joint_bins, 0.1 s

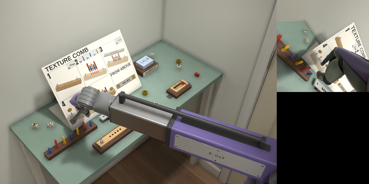R joints -11 90 177 -30 -59 22, 808 61 109, -1 -31 -95, 99 -14 4, 7, tips 15 29 122, 16 66 122, 6 36 87, -9 31 78, -19 32 71. Torso joints 664. Base. Camera 115 638 1030, 43 -59 -68, -81 -59 0

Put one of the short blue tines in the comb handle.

127 128 128 124 124 129 18 128 128 128 128 128 128 128 128 128 128 128 128 128 128 128 128 128 128 128
